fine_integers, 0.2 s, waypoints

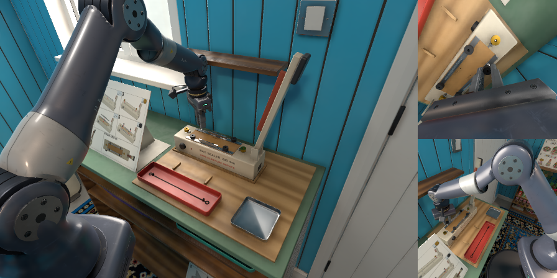R 590 -247 123, 4 -2 -100, 90 44 2, 18. Base. Camera -168 -311 600, 81 4 -59, 1 -100 -6
58981,-24748,12345,16338,26340,11,1810,0,0,0

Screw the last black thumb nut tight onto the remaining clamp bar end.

59436,-24696,11679,15868,26540,-11,1571,-1,-2,0
